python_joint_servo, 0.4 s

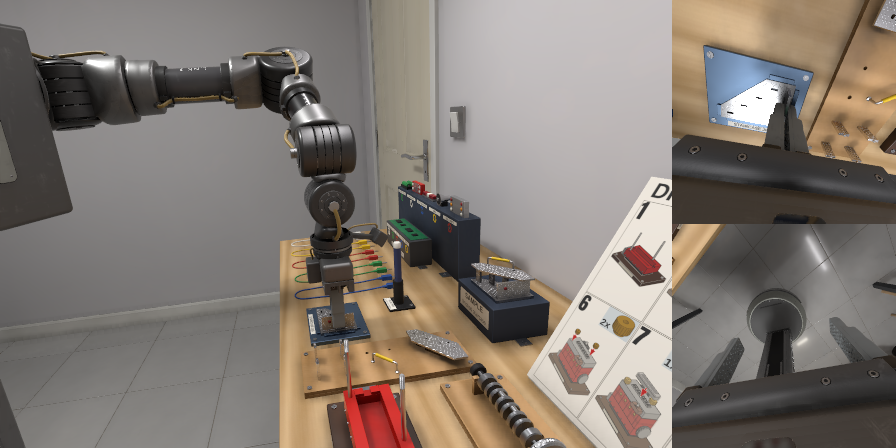R joints 146 17 -127 138 -41 25 -156, 355 -154 297, 0 0 -100, 0 -100 0, 110. L joints 94 35 -123 97 -59 -1 -3, 515 300 23, 0 0 -100, 44 -90 0, 3. Torso joints 771. Base. Camera 721 -258 358, -32 91 -27, 95 31 -8
right.servo_j([2.545, 0.302, -2.217, 2.405, -0.719, 0.438, -2.726])
right.gripper.move(0.110)
left.servo_j([1.633, 0.618, -2.150, 1.694, -1.030, -0.010, -0.054])
left.gripper.move(0.003)
torso.move(0.771)
base.move(0.000, 0.000, 0.000)

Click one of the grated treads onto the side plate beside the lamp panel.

left.servo_j([1.637, 0.620, -2.149, 1.698, -1.033, -0.009, -0.053])
left.gripper.move(0.018)
